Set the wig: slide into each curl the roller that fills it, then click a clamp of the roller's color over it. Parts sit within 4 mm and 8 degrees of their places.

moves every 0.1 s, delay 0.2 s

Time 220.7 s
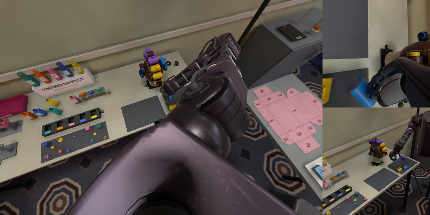C566 R511668352549585519422533553001t513532604i520546605m506546605r492535547l482535543e553573338 E449566

R455481496496483489500
R456480500496484489500e463499510
R457480504497484489500
R459479510498484488500
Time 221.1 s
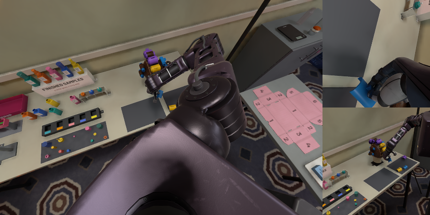C566 R493660349556579527418548531001t513532604i520546605m506546605r492535547l482535543e541575341 E449566

R462480515498485488500i499493497m499492496r500501500
R464480519498485488500
R467482522499485488500t502516494i498492497m498491496e458486503
R469482526499485487500t503518492i498491496m498490495e454479502
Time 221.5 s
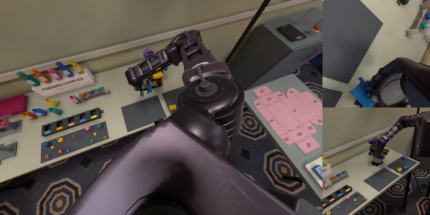C566 R474651355562569538423564508001t513532604i520546605m506546605r492536547l482535543e521573344 E449566

R471482530500485486500t503519492e454477499
R476484533500486486500i498490496e458485495
R483485536500487487500e467493492
R490488536500488488500e473499491
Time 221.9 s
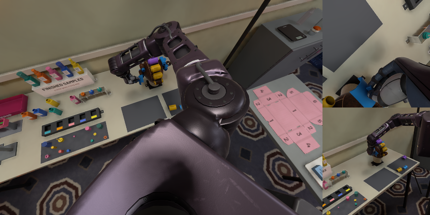C566 R463644365564559549435576494001t513532604i520546605m505545605r492536547l482535543e506566344 E449566

R497492532500490489500
R503496523500492492500
R507501512
R506502504501499499500t502516494i499491497m500492496
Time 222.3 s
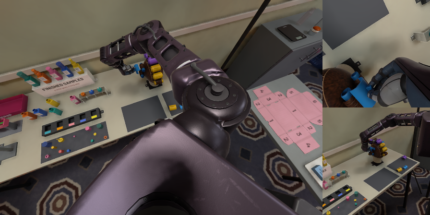C566 R458639380565548559451586484001t513532604i519546605m505545605r492536547l482535543e494565341 E449566

R504501500t501512495i499493497m500494497
hold
Rt501513495
hold
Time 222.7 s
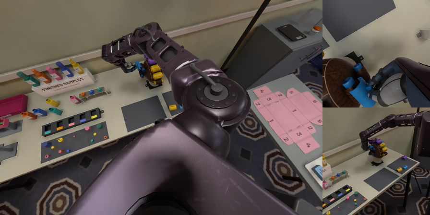C566 R460640384564546561455587482001t513532604i520546605m506545605r492536547l482535543e494566340 E449566

hold
hold
R501499498
hold
hold
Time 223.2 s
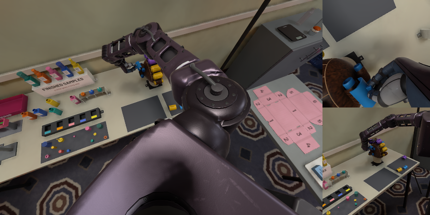C566 R460640384564546561455587482001t513532604i519545605m506545605r492536547l482535543e494566340 E449566

hold
R501499499497502502500
R502499500495505504500
R504500501494506505500
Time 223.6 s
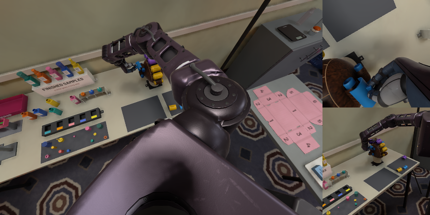C566 R460640384564546561455587482001t513532604i519545605m506545605r492536547l482535543e494566341 E449566

R504501501494506504500
R506502501496503503500
R507503501
R509504502500500500500
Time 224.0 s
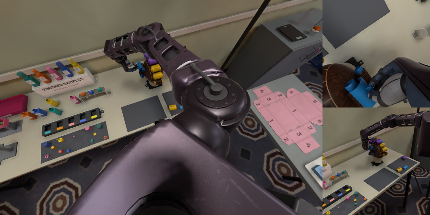C566 R462641384566555551448583479001t513532604i519545605m506545605r492536547l482535543e496567341 E449566

R510505502
R510505503
R512506503t502514495i499495498m499493496
R512506504t502516494i499494498m499492496
